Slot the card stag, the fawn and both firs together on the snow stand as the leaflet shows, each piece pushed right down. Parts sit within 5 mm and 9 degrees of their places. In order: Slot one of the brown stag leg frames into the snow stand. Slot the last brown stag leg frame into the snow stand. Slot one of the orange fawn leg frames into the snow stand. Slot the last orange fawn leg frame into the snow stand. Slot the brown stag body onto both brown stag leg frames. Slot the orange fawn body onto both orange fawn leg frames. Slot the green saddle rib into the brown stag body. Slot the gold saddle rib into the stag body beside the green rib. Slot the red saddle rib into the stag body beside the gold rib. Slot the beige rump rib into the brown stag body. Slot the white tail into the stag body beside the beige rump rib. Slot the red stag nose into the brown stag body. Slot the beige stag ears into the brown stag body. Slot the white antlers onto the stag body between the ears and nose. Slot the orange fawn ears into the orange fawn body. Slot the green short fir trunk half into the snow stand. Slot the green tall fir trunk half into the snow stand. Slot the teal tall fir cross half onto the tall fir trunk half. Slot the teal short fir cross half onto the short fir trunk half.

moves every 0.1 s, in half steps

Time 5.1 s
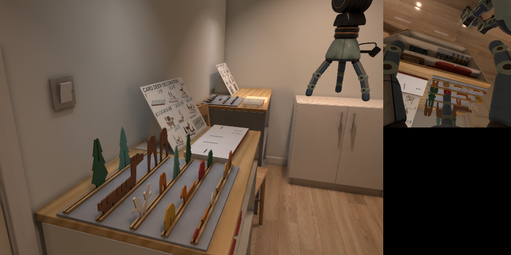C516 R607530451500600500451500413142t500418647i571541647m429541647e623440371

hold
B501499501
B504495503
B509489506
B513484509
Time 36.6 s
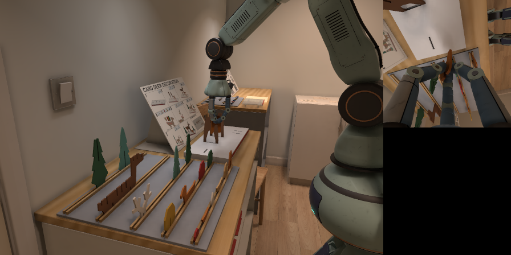C516 R525563497499600499537500407000t500491646i505504646m495505645e579450453

R550516596502536499500
R550518596501536497500
R549520594501538497500
R547522595502538499500
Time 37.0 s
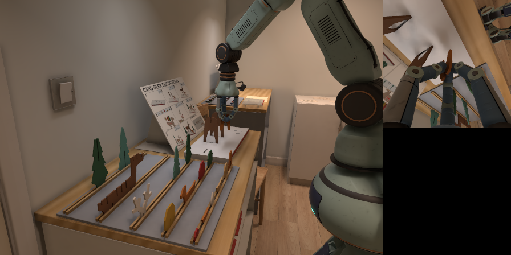C516 R536567518500600499509499400000t500491646i505504646m495505645e579453463

R548524597502538499500
R548526597502538499500
R545528596502536499500
R543532595502534499500
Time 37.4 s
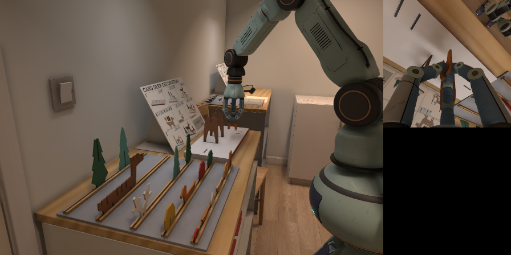C516 R546573540500600499481499402000t500491646i505504646m495505645e579459476

R542534593502532499500
R535534583502524499500
R527532571503516501500
R515526548503508501500
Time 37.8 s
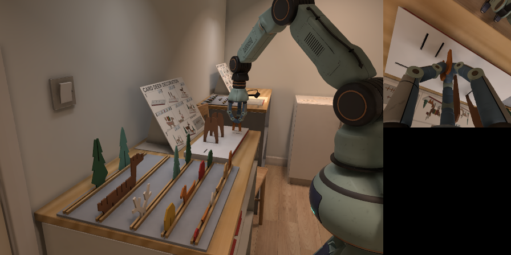C516 R553580558499600499465499406000t500491646i505504646m495505645e580470491

R508520532
R503512516
hold
hold
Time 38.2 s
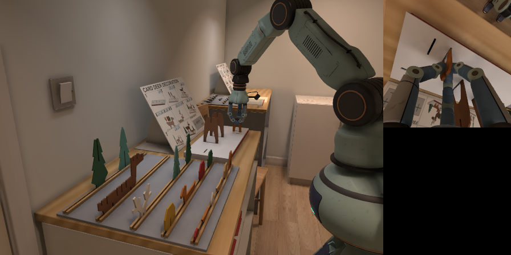C516 R554582560500600500465500406000t500491646i505504646m495505645e580472493

hold
hold
R499504498500502500500
R499510498499504498500
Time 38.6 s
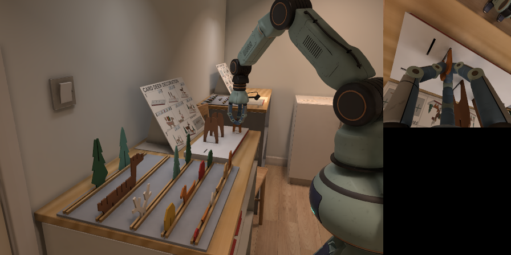C516 R554582560500600500464500407000t500491646i505504646m495505645e580472493

R499516498
R499520498
R500522500
R500520500
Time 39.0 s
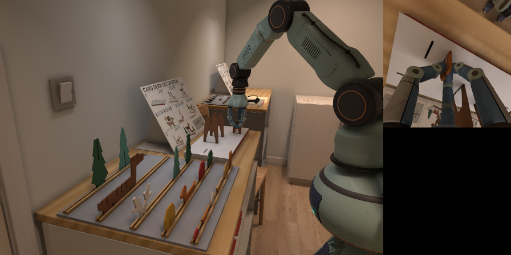C516 R554587560500600500463500407000t500491646i505504646m495505645e579474494

R500512500
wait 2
Rt500516490i480488484m519488485
Rt500501500i499500500m501500500
Rt500498500i502501500m498501500
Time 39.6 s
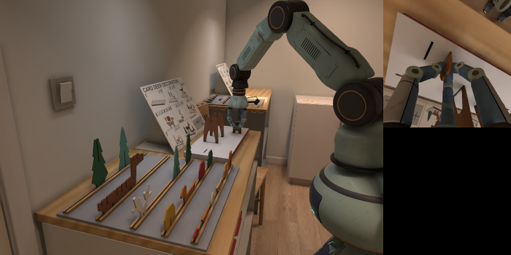C516 R554587560500600500463500407002t500490646i506506647m494506646e579475495

Rt500496500i503502500m497502500
Rt500493500i508503500m493503500
Rt500492500m493502501
Rt500495500i506502500m494502501
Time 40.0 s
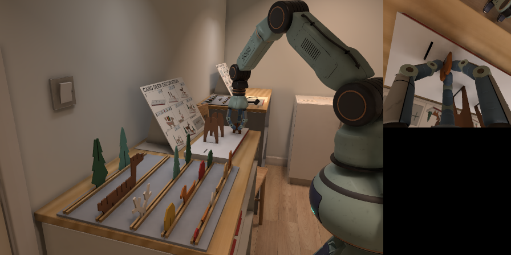C516 R554588560500600500463500407016t500482646i513508647m488508646e579475495

Rt500499500m496501501
Ri502500500
hold
Ri501500500
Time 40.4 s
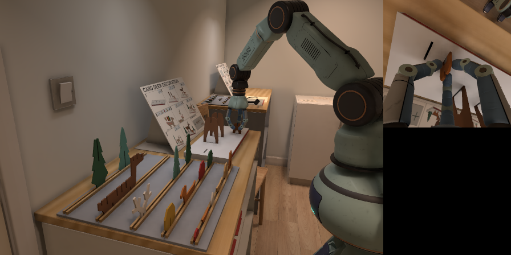C516 R554588560500600500463500407019t500482646i515509646m485509647e579475495

hold
hold
R500486500
R500472500m499500500
